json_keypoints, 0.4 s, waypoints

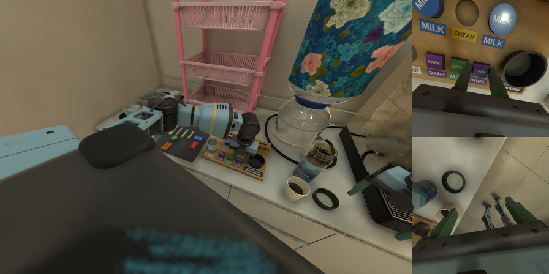R 450 -216 161, 0 0 -100, -56 -83 0, 100. L 486 176 28, 0 0 -100, 20 -98 0, 36. Base. Head 39 43. Camera 73 52 549, 57 45 -68, 62 -78 0
{"right": {"points": [450.0, -215.9, 281.4, 483.5, -166.1, 161.4, 416.2, -265.4, 161.4]}, "left": {"points": [486.4, 176.4, 148.4, 492.2, 148.8, 28.4, 480.8, 204.1, 28.5]}, "base": [0.0, 0.0, 0.000], "head": [0.672, 0.753]}

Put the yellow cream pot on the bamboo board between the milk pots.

{"right": {"points": [449.8, -216.1, 281.4, 483.5, -166.2, 161.6, 416.1, -265.4, 161.3]}, "left": {"points": [488.3, 181.7, 171.0, 494.1, 154.2, 51.0, 482.7, 209.5, 51.0]}}
